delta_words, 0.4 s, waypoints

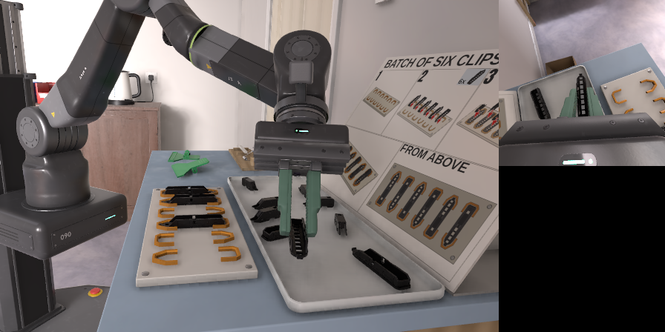R 62 158 368, -5 79 -62, -100 0 8, 18. Camera 214, 1 24 97, 100 -4 0

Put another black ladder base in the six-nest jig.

R left 40 up 5 away 16 ccw 33 close 18
